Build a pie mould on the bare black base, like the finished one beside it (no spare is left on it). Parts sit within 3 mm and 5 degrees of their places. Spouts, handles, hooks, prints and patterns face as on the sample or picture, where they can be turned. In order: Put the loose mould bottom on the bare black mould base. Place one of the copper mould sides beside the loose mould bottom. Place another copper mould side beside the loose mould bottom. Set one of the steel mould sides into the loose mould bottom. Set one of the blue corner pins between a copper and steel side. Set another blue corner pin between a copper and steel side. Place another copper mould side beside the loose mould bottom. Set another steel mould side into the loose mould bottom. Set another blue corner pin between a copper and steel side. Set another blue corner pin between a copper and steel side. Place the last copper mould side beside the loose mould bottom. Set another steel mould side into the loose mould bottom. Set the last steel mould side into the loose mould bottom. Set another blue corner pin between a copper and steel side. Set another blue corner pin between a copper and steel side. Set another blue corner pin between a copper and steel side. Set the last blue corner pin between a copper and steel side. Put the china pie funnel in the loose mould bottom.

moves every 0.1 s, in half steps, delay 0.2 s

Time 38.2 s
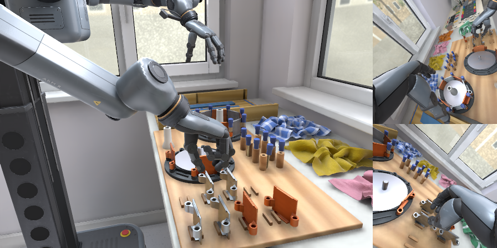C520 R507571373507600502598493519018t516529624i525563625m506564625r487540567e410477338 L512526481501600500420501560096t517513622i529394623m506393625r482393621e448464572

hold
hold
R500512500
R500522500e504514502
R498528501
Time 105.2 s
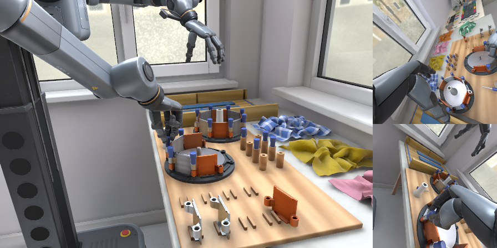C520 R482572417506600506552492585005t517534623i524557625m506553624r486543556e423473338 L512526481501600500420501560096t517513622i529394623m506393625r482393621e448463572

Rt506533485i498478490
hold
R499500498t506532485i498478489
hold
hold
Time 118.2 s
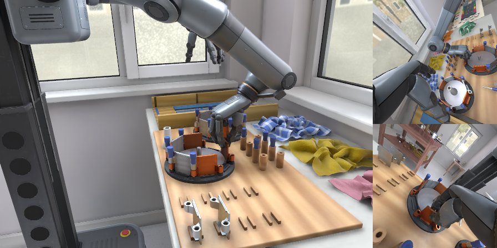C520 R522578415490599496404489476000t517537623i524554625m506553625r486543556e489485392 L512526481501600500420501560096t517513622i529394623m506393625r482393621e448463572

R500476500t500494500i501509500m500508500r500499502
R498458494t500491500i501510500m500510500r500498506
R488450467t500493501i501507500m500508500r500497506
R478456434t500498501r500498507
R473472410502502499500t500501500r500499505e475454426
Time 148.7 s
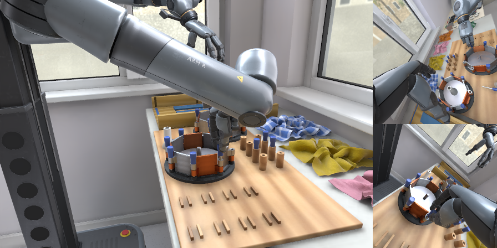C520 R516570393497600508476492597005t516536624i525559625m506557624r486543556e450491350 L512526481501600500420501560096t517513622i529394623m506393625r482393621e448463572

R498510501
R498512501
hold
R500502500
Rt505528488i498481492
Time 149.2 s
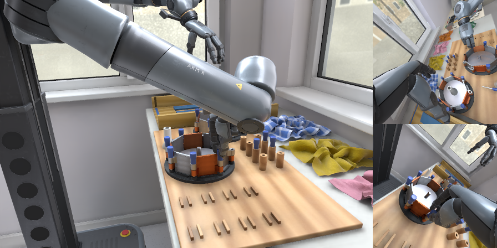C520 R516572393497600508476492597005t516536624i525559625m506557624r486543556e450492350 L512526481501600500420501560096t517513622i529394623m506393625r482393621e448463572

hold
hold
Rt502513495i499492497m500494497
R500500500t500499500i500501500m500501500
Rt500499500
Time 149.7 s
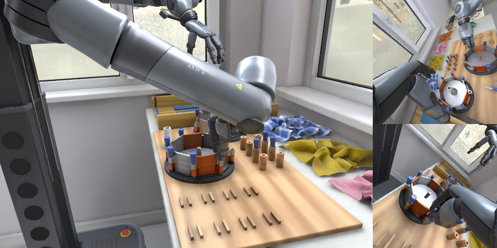C520 R516572393497600508476492597006t516536624i525559625m506557624r486543556e450492350 L512526481501600500420501560096t517513622i529394623m506393625r482393621e448463572

Rt500499500i500502500m500502500
R500498500t500499500i500502500m500502500
R500494500t500497500i500504500m500504500
R500482500t500493500i501506500m500508500r500499504
R501466502i500504499m500506500r500498506
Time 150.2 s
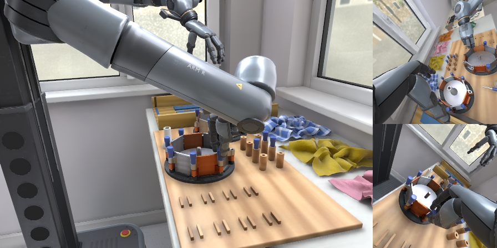C520 R516572393497600507476492597012t516533624i525563625m506560625r486543556e450492350 L512526481501600500420501560096t517513622i529394623m506393625r482393621e448463572

R522458516499508498500t500496500r500498508
R550460537497520500500t501499500i500500499
R571474554497526500500i500499500r500500504
R581490562497530500500
R584504562497532500500t500501500
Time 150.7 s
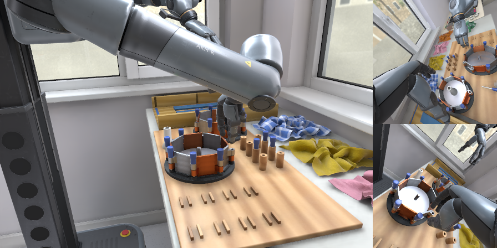C520 R528563402498600506491494599023t517527624i525566624m506566625r487540565e455490352 L511526481501600500420501560096t517513622i529394623m506393625r482393621e448463572

R580514560497530500500r500500501
R558528544496522498500
R530544523498512497500
R509548506
R503542500
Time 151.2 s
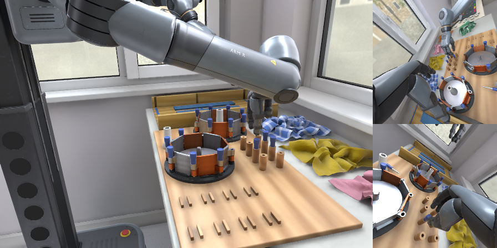C520 R543569413500600503510497599021t517528624i525566625m506566625r487540567e466496363 L512526481501600500420501560096t517513622i529394623m506393625r482393621e448463572

R500526500500500500500
R498510501
hold
hold
Rt500502500i500499500m500499500
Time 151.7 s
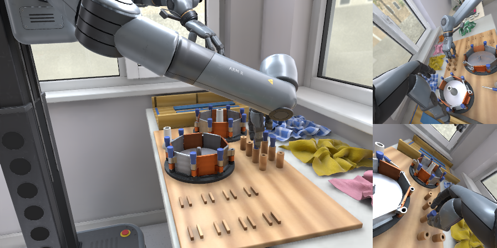C520 R543575413500600503511497599021t517528624i525566625m506566625r487540567e466499366 L512526481501600500420501560096t517513622i529394623m506393625r482393621e448463572

Rt500506500i500495500m500495500
hold
R500500500t500505500i500495500m500495500
Rt500505500i500495500m500495500
R500500500t500500499i500497500m500495500
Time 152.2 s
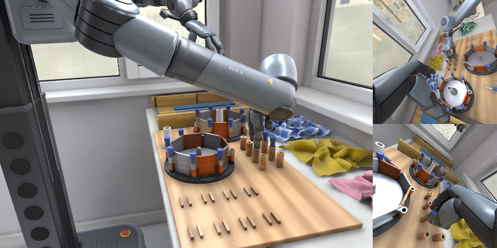C520 R543575413500600503511497599012t517533624i525561625m506561625r487540567e466499366 L512526481501600500420501560096t517513622i529394623m506393625r482393621e448463572

Ri500500499m500495500
Rt501512497i500494498m500496498
Rt503527491i499488496m500491495r500500497
Rt504531487i499485495m500489493
Rt503528488r500500497
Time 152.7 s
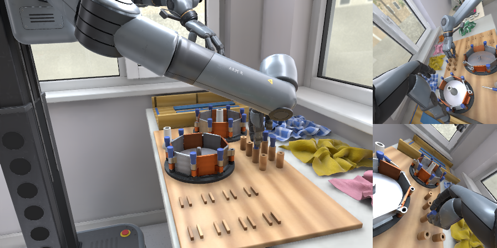C520 R543575413500600503511497599006t517536624i525559625m506558625r487541565e466499366 L512526481501600500420501560096t517513622i529394623m506393625r482393621e448463572

R500490500i499484494m500487493r500500497
R500474500r500500497
R500450500r500500497
R498428501
R477420492502500499500r500500497
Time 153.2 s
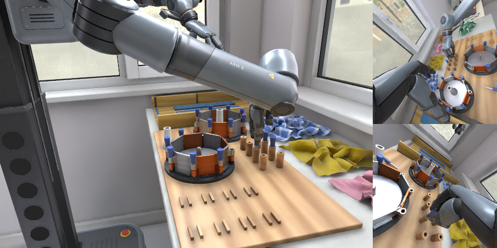C520 R543570413500600503511497599006t517536623i525559625m506558624r487541561e466496363 L512526481501600500420501560096t517513622i529394623m506393625r482393621e448463572

R447422482504500499500e450460440
R421446472t504530486i499483493m500486492r500501498
R409472468504500502500t505533484i498481492m500484492r500501498
R430504477504500502500t506536481i498479491m500482490
R470532490t506537481r500501499
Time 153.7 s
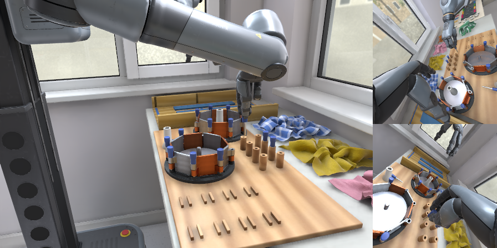C520 R526553407500600506511494599005t516537623i525559625m506558624r487541557e452485348 L511526480501600500420501560096t517513622i529394623m506393625r482393621e448463572

R496534498r500501499
hold
Rt505532484i498481492m500484491
Rt504526489i499484494m500487494r500501500
hold
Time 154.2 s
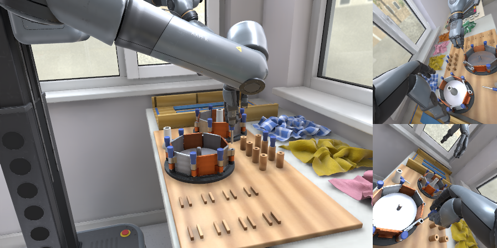C520 R525558407500600507511493599005t516537623i525559625m506558624r486542556e449486348 L512526481501600500420501560096t517513622i529394623m506393625r482393621e448463572

Rm500487493
R500502500
R502506503
R504508505501500502500
R502508503
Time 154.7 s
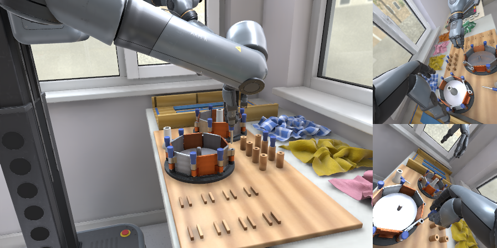C520 R525559407500600507511493599006t517536623i525559625m506558624r486543556e450486348 L512526481501600500420501560096t517513622i529394623m506393625r482393621e448463572

R500510500
R500512500
R500512500
R500510500
R500510500
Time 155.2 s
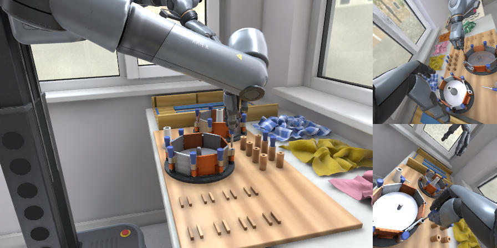C520 R525562407499600507511493599006t517536623i525559625m506558624r486543556e450489349 L512526481501600500420501560096t517513622i529394623m506393625r482393621e448463572

R500510500
R500510500
R500512500
R500512500
R500510500
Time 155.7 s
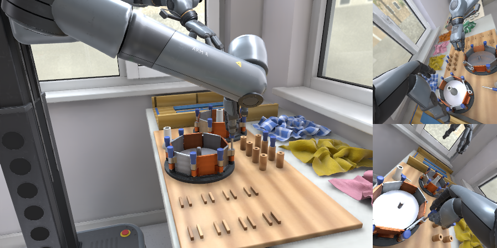C520 R525565407499600507511493599006t517536623i525559625m506558624r486543556e450490350 L512526481501600500420501560096t517513622i529394623m506393625r482393621e448463572

R500510500
R500510500
R500510500
R498510501
R498510501
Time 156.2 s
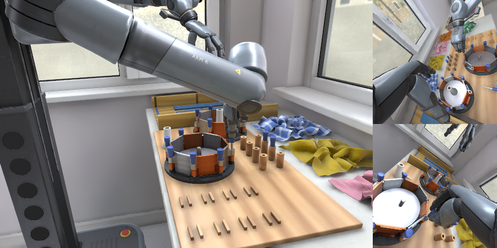C520 R525568407499600507511493599006t517536623i525559625m506558624r486543556e451492350 L512526481501600500420501560096t517513622i529394623m506393625r482393621e448463572

R500512500
R500512500
R500510500
R500510500
R500510500
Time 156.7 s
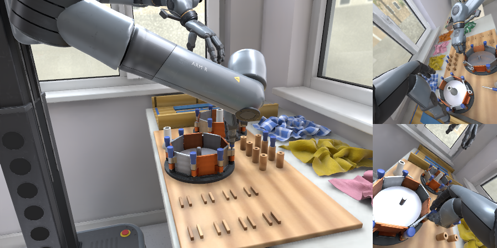C520 R525571407499600507511493599006t517536623i525559625m506558624r486543556e451494351 L512526481501600500420501560096t517513622i529394623m506393625r482393621e448463572

R498510501
hold
R499502498t505527488i499483493
Rt505529487m500486493
hold
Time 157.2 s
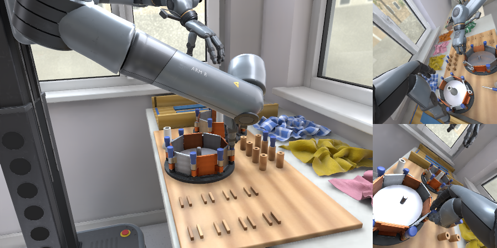C520 R525573407499600507511493599005t517536623i525559625m506558624r486543556e451495352 L512526481501600500420501560096t517513622i529394623m506393625r482393621e448463572

Rt503520492i499488495m500490495
R500500500t501505499i500497499m500498499
Rt500499500i500501500m500501500
Rt500499500i500501500m500502500
Rt500498500i500502500m500502500
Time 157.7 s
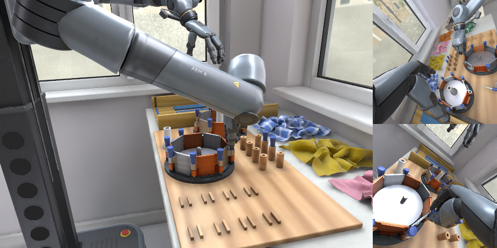C520 R525573407499600507511493599008t517535624i525560625m506559625r486543556e451495352 L512526481501600500420501560096t517513622i529394623m506393625r482393621e448463572

R500496500t500498500i500502500m500502500
R500488500t500493500i501506500m500507500r500499502
R500472500r500498506
R508462507500504500500i500503500m500504500r500497506
R536458525498514501500t500499500r500498507
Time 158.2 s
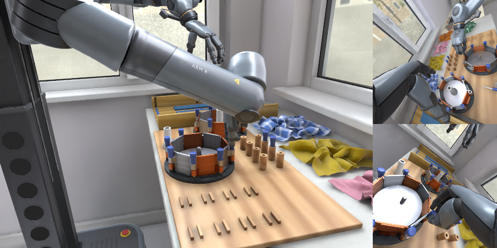C520 R525570407499600507511493599020t517529624i525566625m506565625r487542558e451493351 L512526481501600500420501560096t517513622i529394623m506393625r482393621e448463572

R564466545497522500500m500499500r500499505
R582480556497528500500
R586496558497530500500r500500502
R584508559497530500500
R573520550497526500500
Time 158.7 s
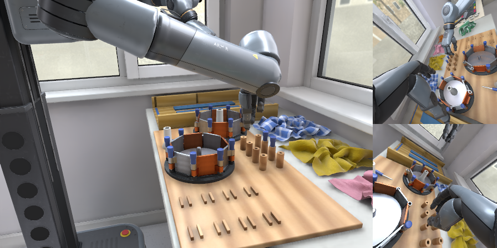C520 R544563420500600504534496594022t517528624i525566625m506566625r487540566e462493358 L512526481501600500420501560096t517513622i529394623m506393625r482393621e448463572

R547536532499518498500
R521548514
R504548502499502498500
R500536500499502498500
R499518498
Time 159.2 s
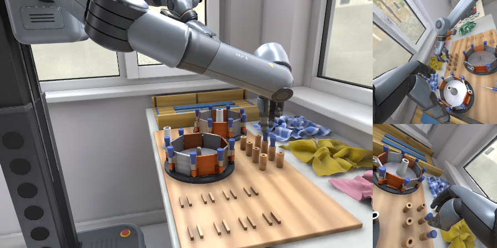C520 R553573426500600503544497590022t517528624i525566625m506566625r487540567e470499369 L512526481501600500420501560096t517513622i529394623m506393625r482393621e448463572

hold
hold
Rt500502500i500497500m500499500
R500500500t500506500i499493500m500495500
hold
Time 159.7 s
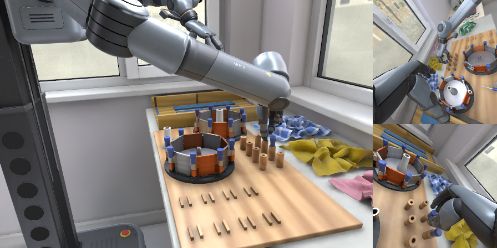C520 R553575426501600503544497590021t517528624i525566625m506566625r487540567e469500369 L512526481501600500420501560096t517513622i529394623m506393625r482393621e448463572

Rt500506500i499493500m500495500
Rt500506500i499493500m500495500
Rt500501499i500498499m500495500
Rm500495500
Rt502514496i499490497m500496498
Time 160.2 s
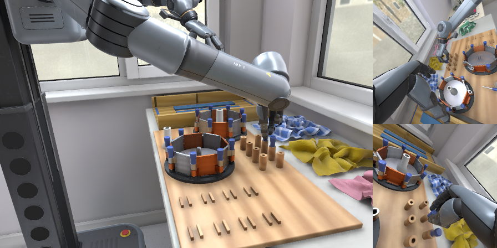C520 R553575426501600503544497590009t516533625i525559626m506559625r487540567e469500369 L512526481501600500420501560096t517513622i529394623m506393625r482393621e448463572

Rt504529490i499483495m500491495r500500497
Rt504533487i498481493m500489493
Rt504531487m500488493r500500497
R500490500t504529487r500500497
R500476500r500500497
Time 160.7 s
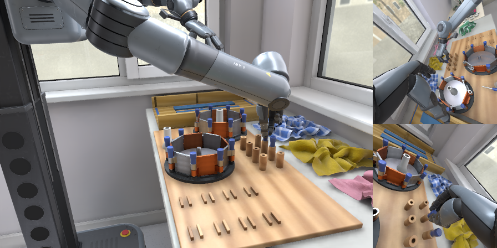C520 R553575426501600503544497590006t516535624i524557626m506557624r487540563e469500369 L512526481501600500420501560096t517513622i529394623m506393625r482393621e448463572

R500452500r500500497
R499428498t505530487i498481492m500487493r500500497
R473424498502500499500t506533484i498479491m500485492
R439434496t507537482i498477490m500483491r500501497e457462440
R411454494503500500500t507539479i498476489m500482490
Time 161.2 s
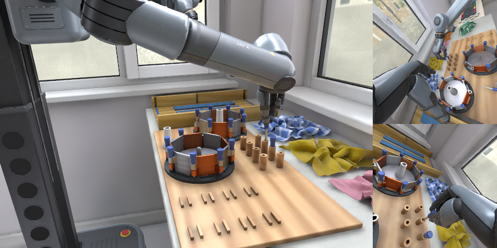C520 R549560426502600503544496589005t516536624i524557626m506557624r487540559e468492362 L512526481501600500420501560096t517513622i529394623m506393625r482393621e448463572

R398468494504498499500
R397490492r500501499
R402510493503500500500
R433530498
R473542500
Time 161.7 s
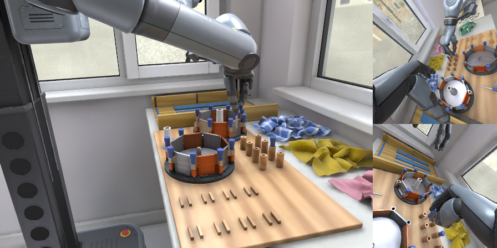C520 R525555424503600505544494589005t515536623i524558626m506558625r487542557e451481347 L511526481501600500420501560096t517513622i529394623m506393625r482393621e448463572

R496534501t508537481r500501500
R502514499t506531486i498479491m500485492r500501499
R500502500t506529487i498481492m500487493
Rt506528488
hold
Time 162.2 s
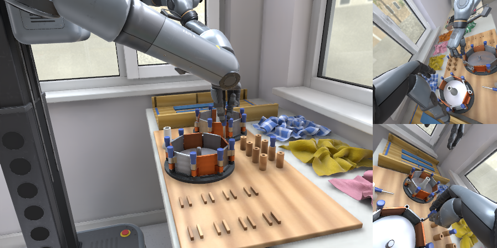C520 R521561424502600506544493589005t516536624i524558626m506558624r486543556e449484347 L512526481501600500420501560096t517513622i529394623m506393625r482393621e448463572

hold
hold
R500504500501500502500
R500506500
R500508500
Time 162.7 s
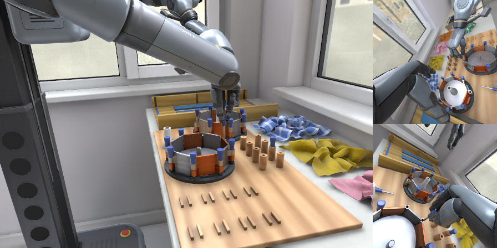C520 R521562424502600507544493589005t516536624i524558626m506557624r486543556e450484347 L512526481501600500420501560096t517513622i529394623m506393625r482393621e448463572

R500510500
R500512500
R500512500
R498510501
R498510501
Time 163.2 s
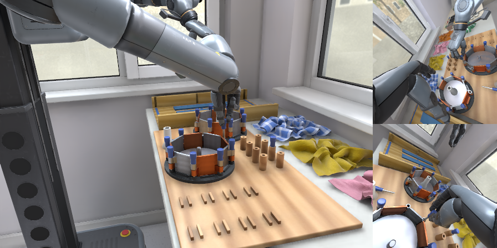C520 R521564424502600507544493589005t516536624i524558626m506557624r486543556e450486348 L512526481501600500420501560096t517513622i529394623m506393625r482393621e448463572

R500510500
R500510500
R500512500
R500512500
R500510500
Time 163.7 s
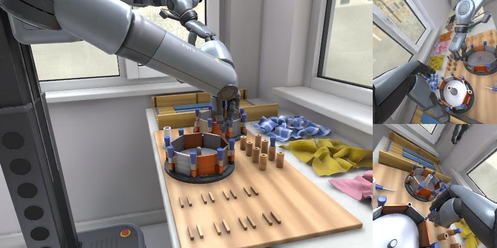C520 R521568424502600507544493589005t516536624i524558626m506557624r486543556e450488348 L512526481501600500420501560096t517513622i529394623m506393625r482393621e448463572

R500510500
R499510498
R499510498
R500512500
R500512500
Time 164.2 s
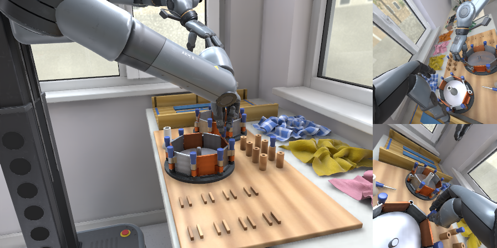C520 R521570424502600507544493589005t516536624i524558626m506557624r486543556e450490349 L512526481501600500420501560096t517513622i529394623m506393625r482393621e448463572

R498510501
R500508500
R500504500
Rt506532485i498479491m500486492
Rt506535483i498477490m500484491
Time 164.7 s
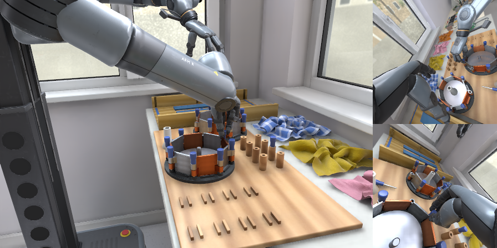C520 R521572424502600507544493589005t516536624i524558626m506557624r486543556e450492350 L511526481501600500420501560096t517513622i529394623m506393625r482393621e448463572

Rt507538480i498475488m500482490
Rt504523492i499486495m500490495
Rt500502500i500499500m500499500
R502502499t500499500i500501500m500501500
Rt500498500i500501500m500501500
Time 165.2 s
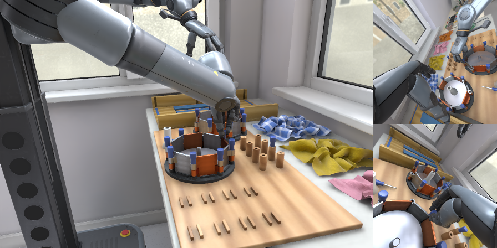C520 R521572424502600507544493589006t516535624i524558626m506558625r486543556e450491350 L511526481501600500420501560096t517513622i529394623m506393625r482393621e448463572

R500502497t500498499i500501499m500502499
R499498498t500498499i500502499m500502499
R499488498t500493499i501510499m500508499r500499503
R500470500t501493500i501508499m500508500r500499505
R518458497t501496500i500505499m500505500r500500506
